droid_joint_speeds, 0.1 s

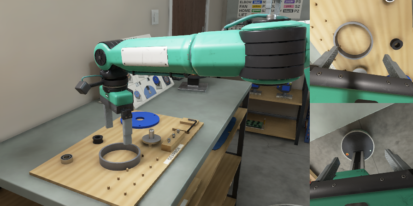R joints 142 42 -100 125 -44 89 -100, 346 -137 378, 0 1 -100, 0 -100 -1, 110. L joints 109 87 -115 89 -89 84 -109, 477 660 81, -1 -1 -100, 94 -34 0, 110. Torso joints 618. Base. Camera -23 1126 403, 59 -74 -33, -78 -62 0

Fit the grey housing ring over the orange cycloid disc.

[0.00, 0.00, 0.00, 0.00, 0.00, 0.00, 0.00, 0.00, -0.13, 0.03, -0.01, -0.25, 0.02, -0.14, -0.29, 0.00, 0.000, 0.000, 0.000, 0.00]
